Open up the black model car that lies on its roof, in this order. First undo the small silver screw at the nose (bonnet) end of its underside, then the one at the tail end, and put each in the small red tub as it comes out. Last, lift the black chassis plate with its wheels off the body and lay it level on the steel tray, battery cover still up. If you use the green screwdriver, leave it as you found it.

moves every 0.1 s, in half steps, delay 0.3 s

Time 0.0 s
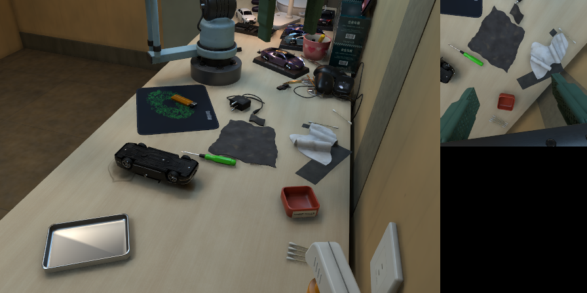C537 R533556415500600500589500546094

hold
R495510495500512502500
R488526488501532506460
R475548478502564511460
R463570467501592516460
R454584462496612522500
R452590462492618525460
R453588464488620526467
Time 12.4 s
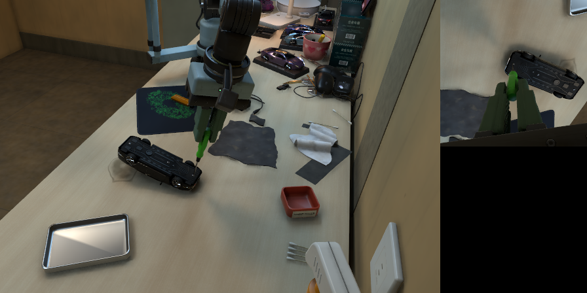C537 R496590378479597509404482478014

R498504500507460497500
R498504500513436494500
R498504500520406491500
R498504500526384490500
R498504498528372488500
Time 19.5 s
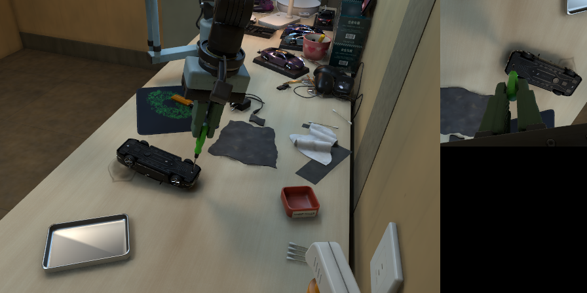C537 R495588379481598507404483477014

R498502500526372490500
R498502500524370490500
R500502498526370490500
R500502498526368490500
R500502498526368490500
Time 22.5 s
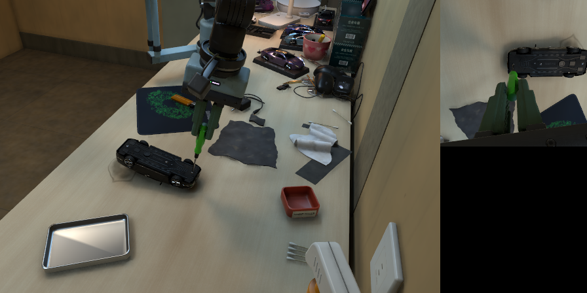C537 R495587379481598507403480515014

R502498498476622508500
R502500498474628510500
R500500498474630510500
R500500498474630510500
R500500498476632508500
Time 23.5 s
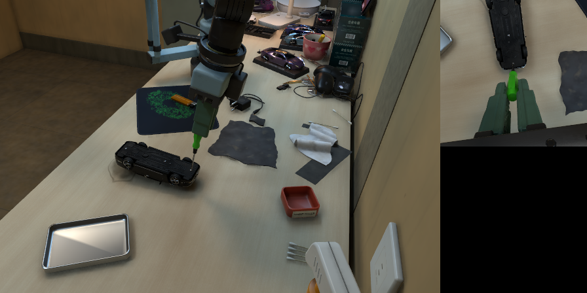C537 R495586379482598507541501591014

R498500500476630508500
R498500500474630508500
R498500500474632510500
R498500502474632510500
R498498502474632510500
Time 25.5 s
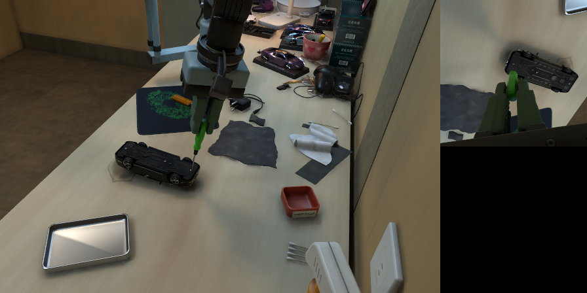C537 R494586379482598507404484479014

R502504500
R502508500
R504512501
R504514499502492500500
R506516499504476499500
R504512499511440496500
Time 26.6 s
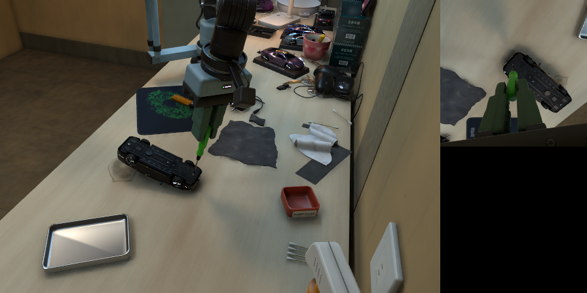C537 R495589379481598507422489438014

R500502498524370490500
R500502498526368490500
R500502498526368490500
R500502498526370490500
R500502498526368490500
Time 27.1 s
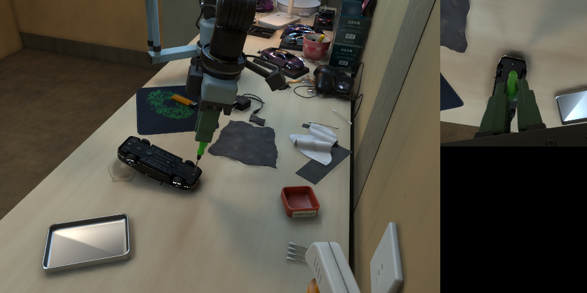C537 R495589379481598507517510402014

R500502498526370490500
R502502500526370492500
R502502500526370492500
R502502500526370492500
R500502500526368490500
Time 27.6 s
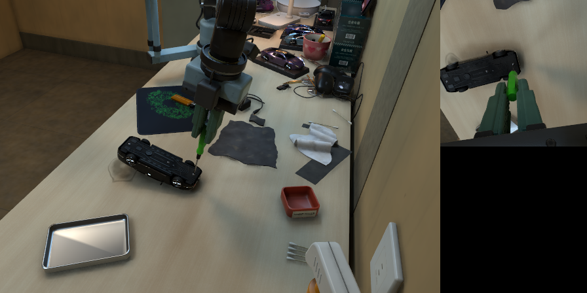C537 R495589378482598507594520471014

R500502500526370490500
R500502502526370492500
R502502502526370492500
R500502502526368492500
R500502502526370492500
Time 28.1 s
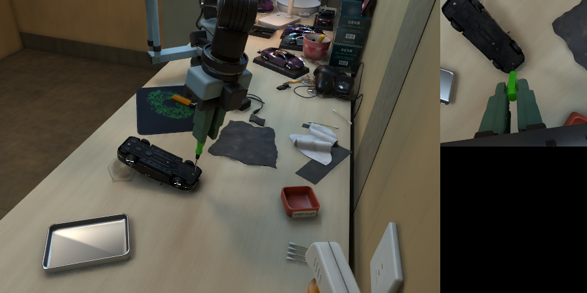C537 R496589378482598507570508571014

R500502502526370490500
R500500502526368490500
R498500502524370490500
R498500502524368490500
R498500502524374492500
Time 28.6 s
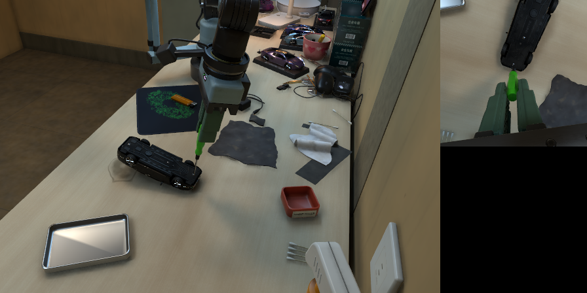C537 R496589379481598507471487595014

R498496502521396493500
R495492503515426494500
R493486503507460497500
R493482503500492500500
R496486501491538503500
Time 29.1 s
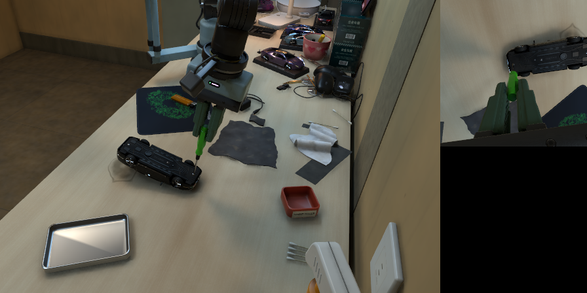C537 R496589379481598507406480526014

R500492500485580506500
R500498498479610507500
R502498498476624508500
R502500498474630508500
R502500498474630510500
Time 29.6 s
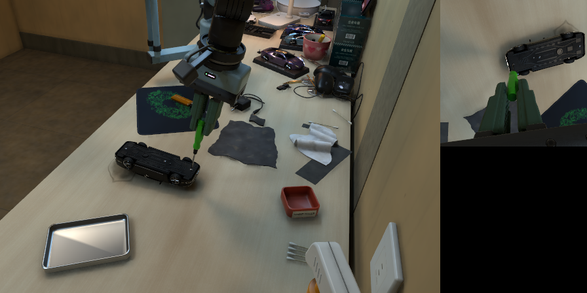C537 R495586379481598507414480546014

R500500498476630510500
R500500498476630508500
R498500498474630508500
R498500498474630508500
R498500498474632510500
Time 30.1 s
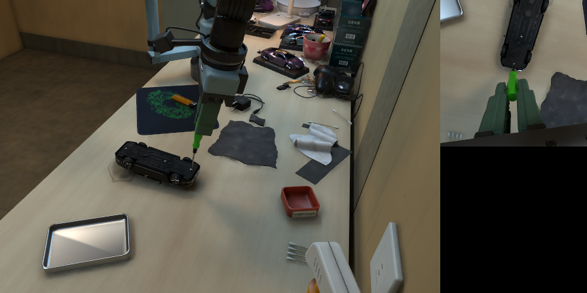C537 R495586379481598507500493600014

R498500498474630510500
R498500500476628510500
R498500500474630508500
R498498500474632508500
R498498500474630508500
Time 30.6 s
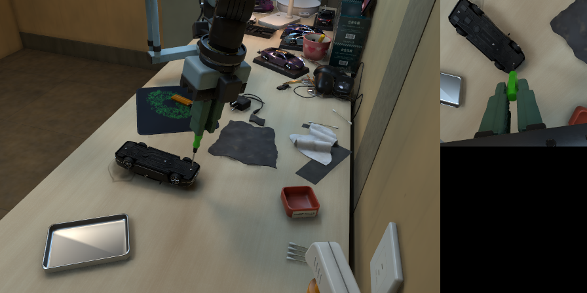C537 R495586378481598507587514548014

R498500502474630508500
R498500502474630510500
R498500502474630510500
R500498502474630508500
R500500502474630508500
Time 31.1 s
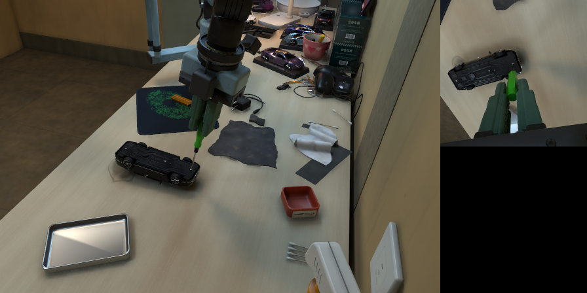C537 R494586379481598507581519444014

R500500502474630508500
R500500502474632510500
R502500502474630510500
R502500502474630508500
R502500500474628508500
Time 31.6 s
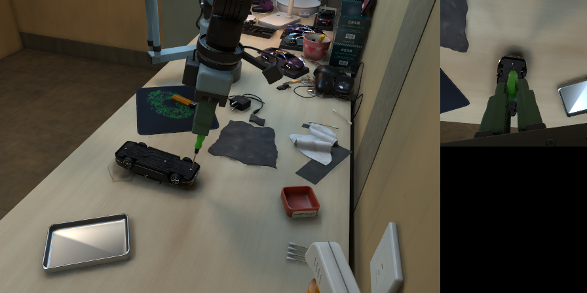C537 R494586379481598507487504401014

R502500500476618508500
R502500500481602507500
R502500500489564504500
R500500500
hold
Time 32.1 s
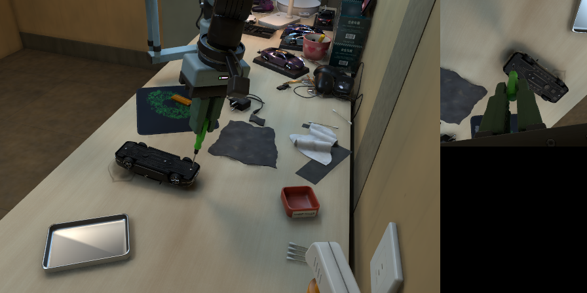C537 R494586379481598506410485460014

R500500500500500500500
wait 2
R500502502
R502504502
R502508502
R504510501
R504514499500494500500
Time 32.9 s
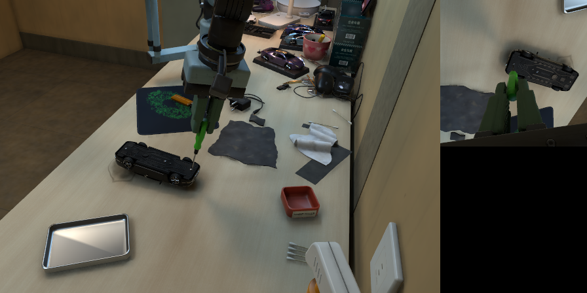C537 R494586380481598507404483479014

R507516497502482498500
R505512497511444496500
R500506498519406493500
R498502500524378492500
R498502500524372492500
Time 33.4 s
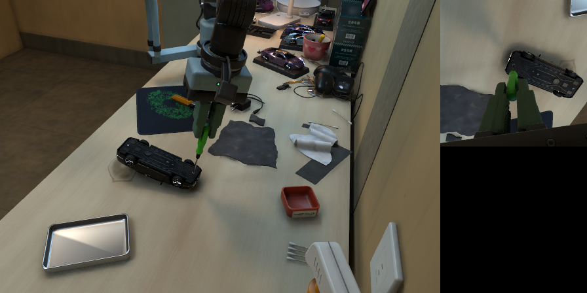C537 R495589379481598506405484472014

R498502498524370492500
R498502498526370492500
R498502498526370490500
R500502498526370490500
R500502498526370490500
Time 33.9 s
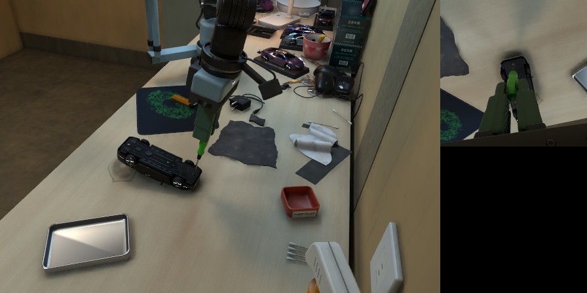C537 R495589379481598506473501404014

R500502498526370492500
R500502498526370492500
R500502498526370492500
R502502500526368492500
R502502500526370492500
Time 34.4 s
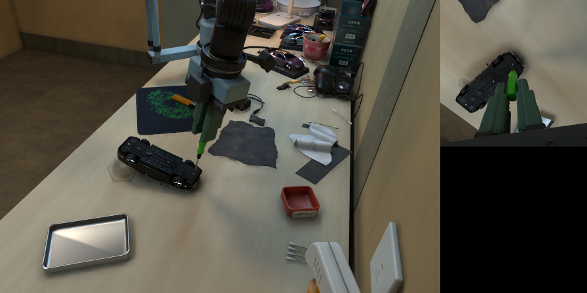C537 R495589379481598506570518431014

R502502500526368492500
R500502500526370492500
R500502500526370492500
R500502500526370492500
R500502502526368492500
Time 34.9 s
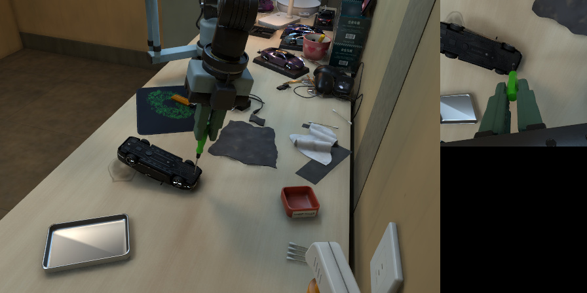C537 R496589378481598506593516534014

R500502502526368492500
R500502502526370492500
R500502502526370492500
R500502502526370492500
R500502502526368492500
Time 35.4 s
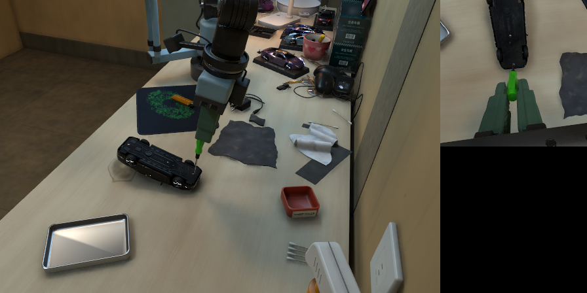C537 R496589379481598506514496599014

R500502502526368492500
R498500502524374492500
R496496501519396493500
R496492501515422494500
R493486503509456497500
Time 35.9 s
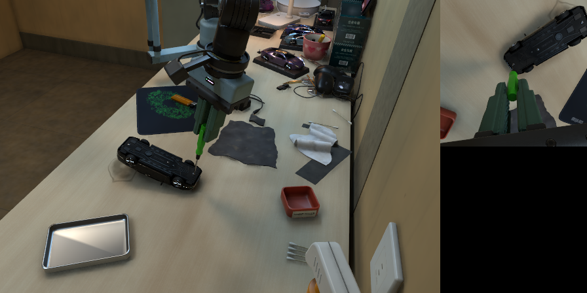C537 R496589379481598507420481557014

R493484503502490498500
R496486501494536501500
R500490500485578504500
R502496498479608507500
R500500498476622508500
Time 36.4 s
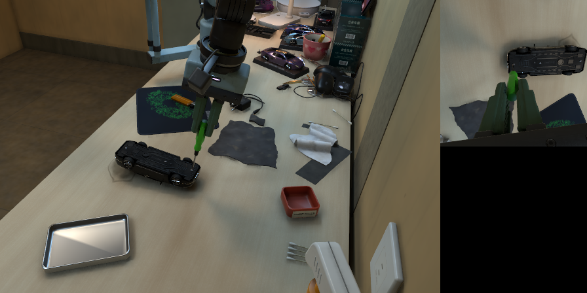C537 R495586380481598506404480517014

R500500498476628510500
R500500498476630510500
R500500498474630510500
R500500498474630508500
R500500498474630508500
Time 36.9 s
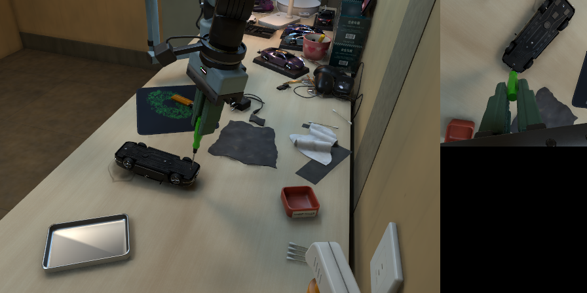C537 R495586379481598507457486589014

R498500498474630508500
R498500500474632510500
R498500500474630508500
R498500500474632508500
R498500500474630508500
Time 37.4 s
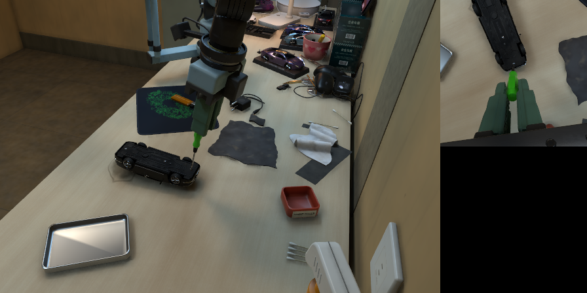C537 R495586379481598506559506581014

R498498500474632508500
R498498502474632508500
R498498502474632508500
R498500502474630508500
R500500502474632510500
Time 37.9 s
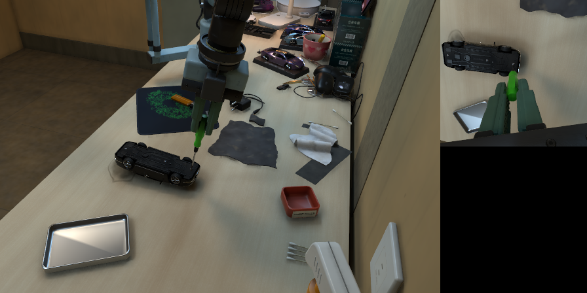C537 R494585379481598506597519484014

R500500502474632510500
R500500502476630508500
R500500502474628508500
R500500502474632508500
R502500502474632510500
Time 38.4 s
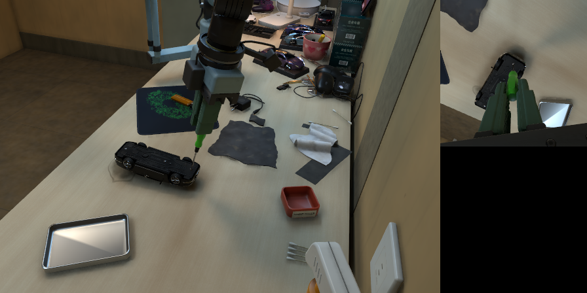C537 R494585379481598506530512405014

R502500500474632508500
R502500500474628508500
R502500500476618508500
R502500500481600507500
R502500500487564504500
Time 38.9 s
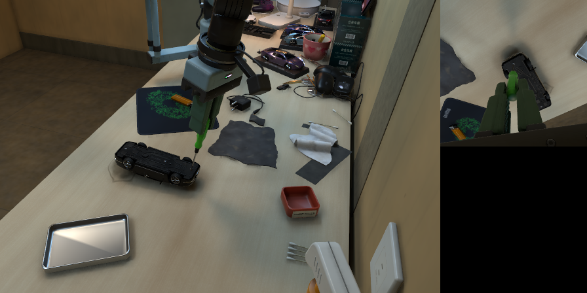C537 R494585380481598507430492429014

hold
hold
hold
R500502500
R500504500
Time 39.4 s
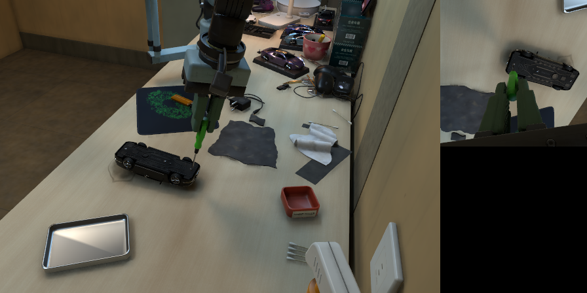C537 R495585380481598506404483480014

R502508500
R504512501500498500500
R504516499502492500500
R505516497504478499500
R504512499512440498500
R502506500519402495500
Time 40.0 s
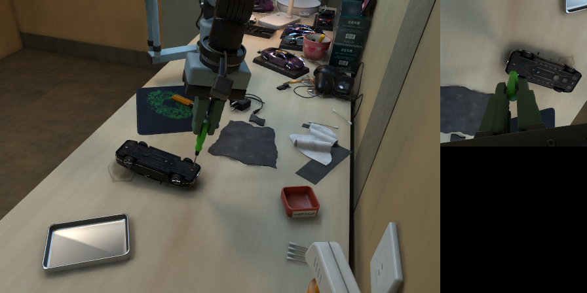C537 R495587380481598506404483479014

R498502500524380492500
R496502497526372490500
R498502498526370490500
R498502498526370492500
R500502498526370492500
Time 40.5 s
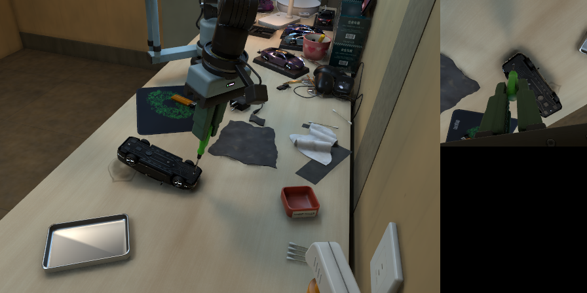C537 R495589379481598506436492423014

R500502498526370492500
R500502500526370492500
R500502498526370492500
R500502498526368492500
R500502498528370492500
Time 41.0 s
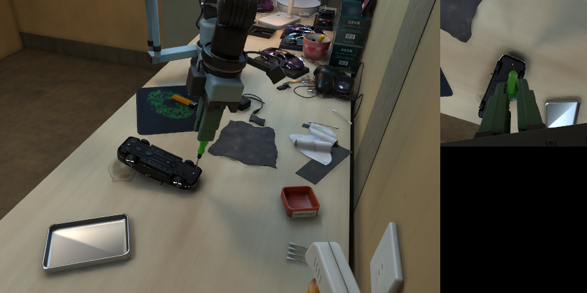C537 R495589379481598506536513408014

R500502500528370492500
R500502500528370492500
R500502500526368492500
R500502500526368492500
R500502500526368492500
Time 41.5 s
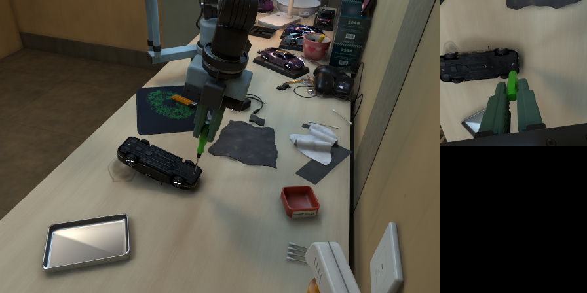C537 R496589379481598506598519490014

R500502502526370492500
R500502502526370492500
R500502502526370492500
R500502502526370492500
R500502502526370492500
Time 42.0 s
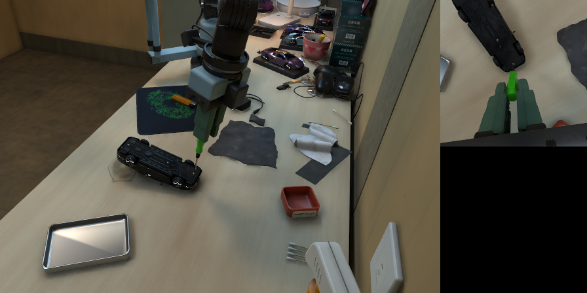C537 R496589379482598506555505584014

R500502502526370492500
R500502502526368492500
R500502502526368492500
R498502502524374492500
R496498501521392493500
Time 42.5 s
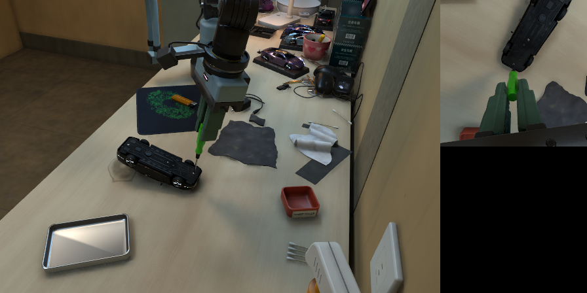C537 R496589379481598507453485587014

R495494503515418494500
R493486503509454497500
R493482503502488498500
R496486501494534501500
R498492500485572504500
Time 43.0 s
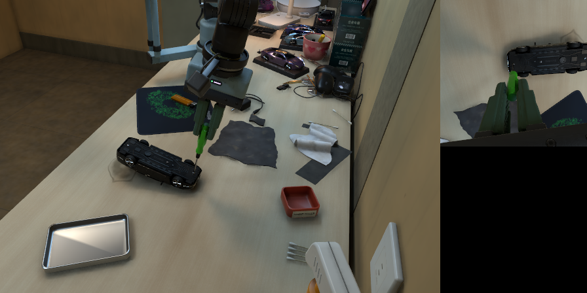C537 R496588380481598506404480517014

R500496498479604507500
R500498498476622508500
R502500498476628508500
R502500498474628508500
R500500498474630508500
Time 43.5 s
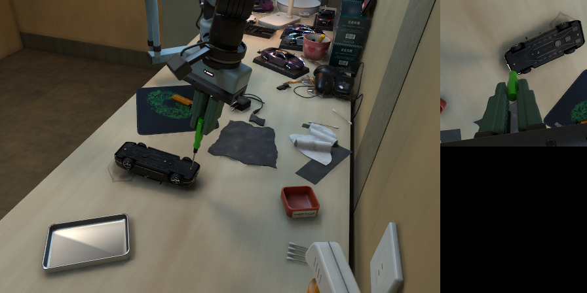C537 R495585380481598506423481560014

R498500498474630508500
R498500498474630508500
R498500498474630508500
R498500498474632510500
R498500500476630508500
